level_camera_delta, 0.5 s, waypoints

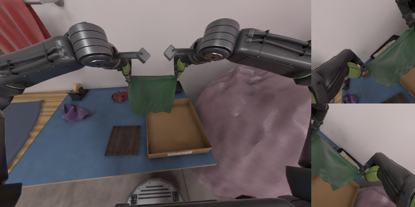R 90 233 402, -4 97 26, -24 -26 93, 0, tips 12 41 125, 17 50 125, 6 45 63, -10 43 56, -22 42 51. L -114 235 381, -3 97 25, -7 25 -97, 0, tips 18 -39 125, 17 -51 126, 6 -45 63, -10 -43 56, -22 -42 51. Base. Head -3 46. Camera 1344, 0 72 69, 100 1 0

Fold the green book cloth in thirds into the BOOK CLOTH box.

R499500501500500500500t505522491i504480491m500500500r500500500l500500500 L499501501500500499500t500476490i504522490m500500500r500500500l500500500 B501501500
